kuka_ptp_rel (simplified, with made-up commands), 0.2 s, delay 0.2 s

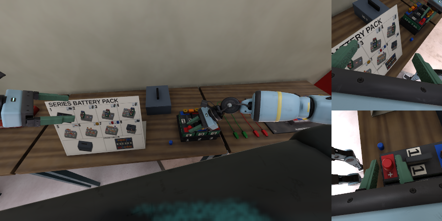R joints 96 68 -111 114 -62 33 -63, 398 -210 128, 10 70 -71, 99 -13 1, 34. L joints 48 68 -19 118 -74 64 -29, 446 259 335, 36 -74 -57, -90 -43 -1, 110. Torso joints 493. Base. Camera 122 -17 614, 64 -14 -75, -22 -98 0

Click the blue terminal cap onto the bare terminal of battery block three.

R: PTP_REL {A1 2.35, A2 4.58, A3 2.55, A4 2.24, A5 1.96, A6 2.85, A7 1.59}
R: GRIP(35.4)
L: PTP_REL {A1 0.20, A2 -0.15, A3 -0.15, A4 -0.01, A5 -0.16, A6 0.09, A7 0.15}
